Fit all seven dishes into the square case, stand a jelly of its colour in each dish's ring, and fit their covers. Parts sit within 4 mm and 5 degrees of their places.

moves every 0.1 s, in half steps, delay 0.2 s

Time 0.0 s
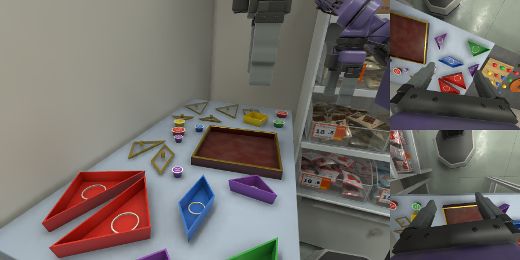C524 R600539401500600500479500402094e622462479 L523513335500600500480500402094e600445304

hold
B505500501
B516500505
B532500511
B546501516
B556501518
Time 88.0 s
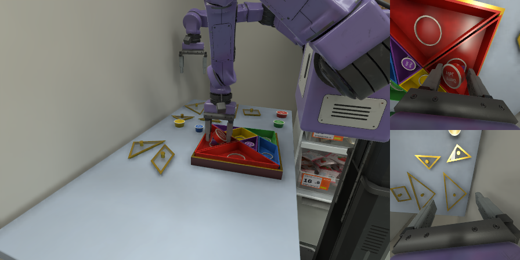C524 R498539510500600500401500510094e581474512 L520579414501600499404501528059e513460360

Le438586442
Le446594444
L498502501501500502500e460580455
L498500501502500504500e479550475
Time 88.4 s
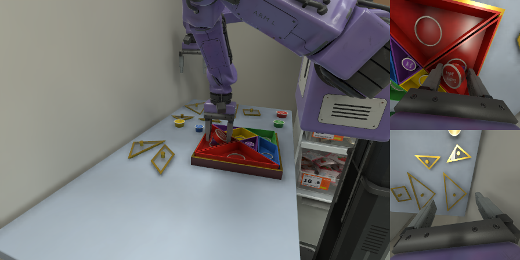C524 R498539509500600500401500510094e581474512 L520579414501600499404501528059e501473350

L500498500503500505500
L500498500502500508500
L500496500504500512500
L500496500504500513500
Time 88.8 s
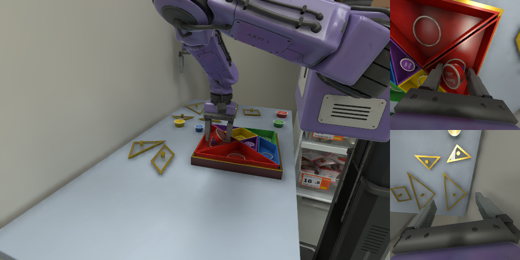C524 R498539509500600500401500510094e581474512 L519579414499600500404499528059e496483345

L500494500504500518500
L500494500506500521500
L500492500505500524500
L500492500508500525500
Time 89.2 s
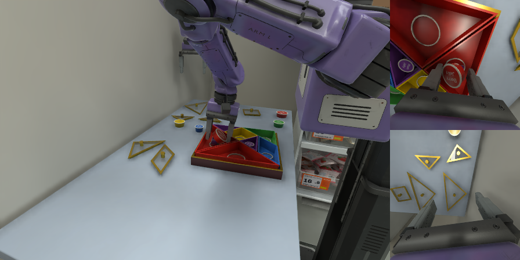C524 R498539509500600500401500510094e581474512 L519579414490599503404490527059e497480346

L500492500509500527500e514476524
L500492500509500527500e516478528
L500490500507500528500e519478533
L500492500507500528500
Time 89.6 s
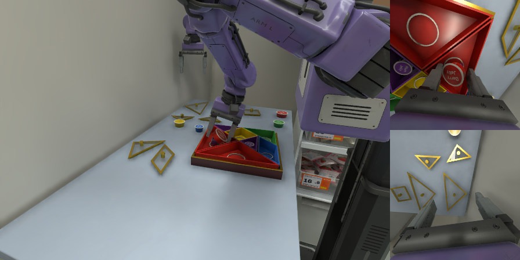C524 R498539509500600500401500510094e581474512 L519577414475597507407474526059e500475350

L500492500507500528500
L502492499508500525500
L502492499507500523500
L502492499506500521500
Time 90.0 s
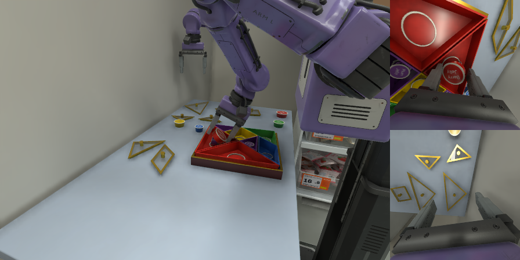C524 R498539509500600500401500510094e581474512 L519576414459591511413458525059e503471356

L502494499505500520500
L502496499504500516500
L502498499504500512500
L500498500502500508500
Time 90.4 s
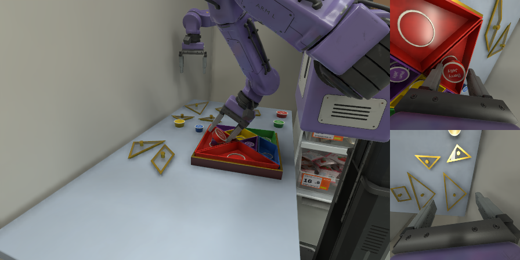C524 R498539509500600500401500510094e581474512 L520575414448584515419446523059e508468362

hold
hold
hold
hold
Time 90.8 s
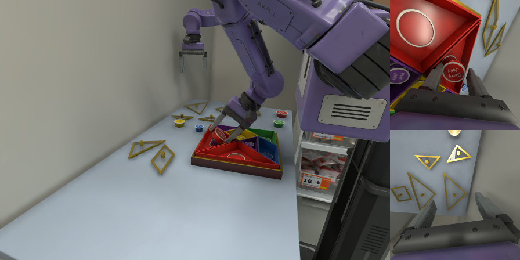C524 R498539509500600500401500510094e581474512 L520574414445582516421442522059e510467366

L500500500500500500490
L500502500
hold
hold
hold
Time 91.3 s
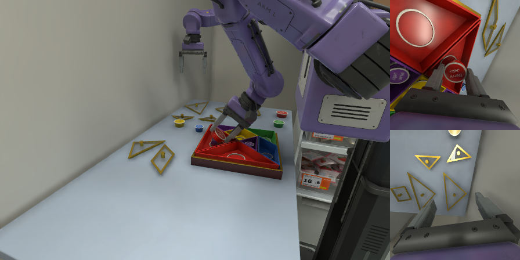C524 R498539509500600500401500510094e581474512 L520574414445582516421442522051e510467366

L499486498e498494487
L501470497e498484474
L505456488498500492500
L512456479494500483500
L514470471491500473500
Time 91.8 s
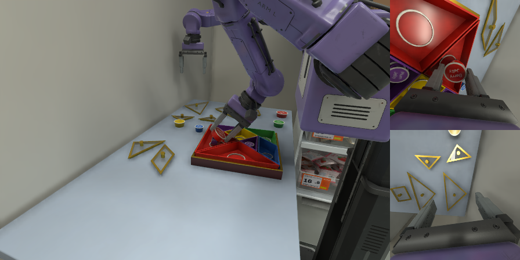C524 R498539510500600500401500510094e581474512 L520573414445582516421442523051e510466364

L517486467490500467500
L518500464489500465500
L518504464489500465500
L519504462489500465500e476528429
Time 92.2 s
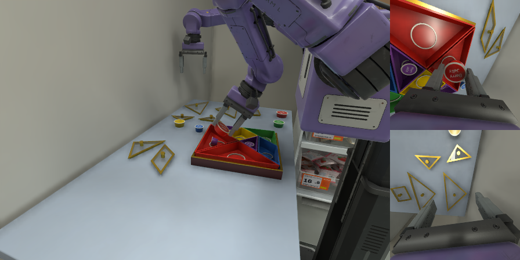C524 R498539509500600500401500510094e581474512 L522567409456589512415454525051e507464352

L519504462489500465500e477530431
L519502462489500465500e481532434
L519502462488500466500e486530440
L520502463488500466500
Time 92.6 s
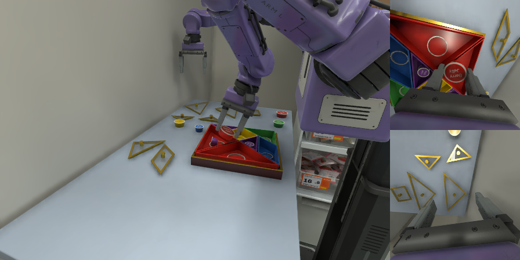C524 R498539509500600500401500510094e581474512 L525567403475597507407474527051e503468339

L520502463488500466500
L520504463488500466500
L518506464488500468500
L514512473492500475500
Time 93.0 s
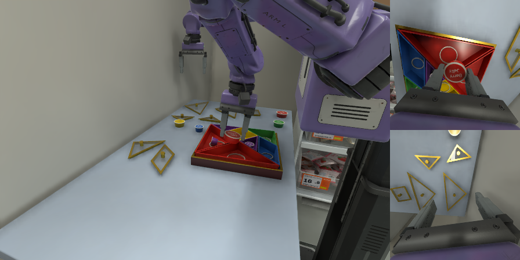C524 R498539509500600500401500510094e581474512 L528568397495600500404496528051e501473329

L507516483495500485500
L503514492
L503510496498498496500
hold
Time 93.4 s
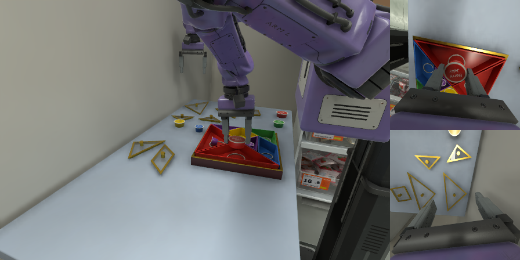C524 R498539509500600500401500510094e581474512 L531569392511599495405512528051e500477324

hold
hold
L501510502503500501500
L502520504506500499500
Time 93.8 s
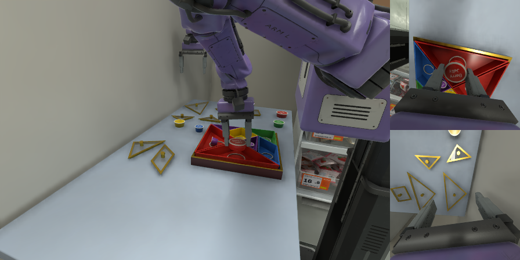C524 R498539509500600500401500510094e581474512 L531571391513599494405514527051e500478324

L501536502e488528499
L500542500e487532504
L500540500
L500530500
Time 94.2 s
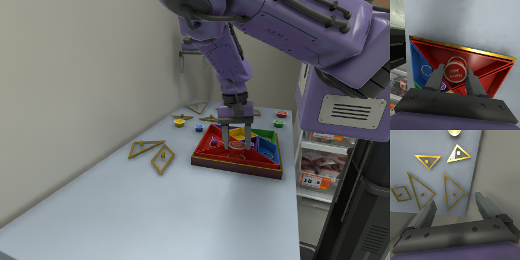C524 R498539509500600500401500510094e581474512 L531575392513599496405514528051e499480324

L500516500
L500508500501500502507
hold
hold
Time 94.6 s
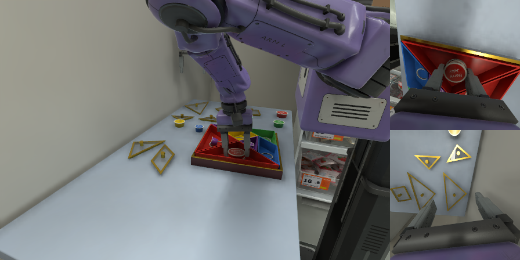C524 R498539509500600500401500510094e581474512 L531580392513599497405514527053e497484325

hold
L502482499
L500464500498498501500
L496442504495488503500
L490434512490476503500e519452506
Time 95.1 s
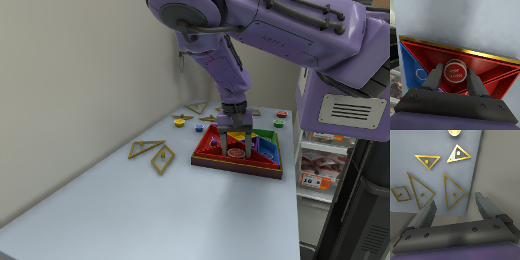C524 R498539509500600500401500510094e581474512 L531579392513599497405513528058e497484325

L482448518483460506500e515452530
L477468525477446507500e511458553
L475488526473440504500
L474496529472438503500
